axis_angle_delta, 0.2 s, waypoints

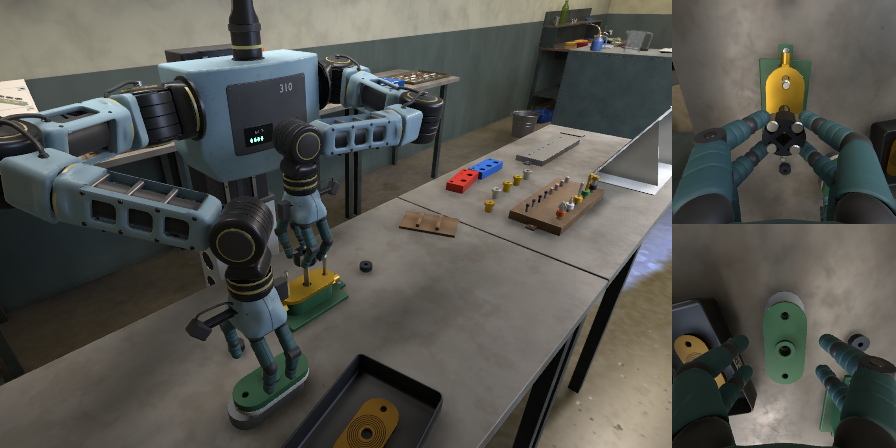R 451 -292 88, 0 0 -100, -100 2 0, 69, tips 19 -43 131, 19 43 131, -19 43 131, -19 -43 131. L 323 -98 126, 0 0 -100, 100 0 0, 27, tips 18 22 131, 19 -21 131, -19 -23 131, -19 22 131. Base. Camera 834 -503 554, -63 60 -49, 70 72 -2

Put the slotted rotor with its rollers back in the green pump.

right position: 0.0 0.0 0.0; gripper: 7.0; thumb: 0.0 0.0 0.0; index: 0.0 0.0 0.0; middle: 0.0 0.0 0.0; ring: 0.0 -0.1 0.0
left position: 0.0 -0.1 -0.9; rotation: 0.01 0.01 1.00 1.7; gripper: 1.2; thumb: 0.0 -0.7 -0.2; index: 0.1 1.2 -0.4; middle: 0.1 1.3 -0.4; ring: 0.1 -1.2 -0.4
base: 0.0 0.0 0.0
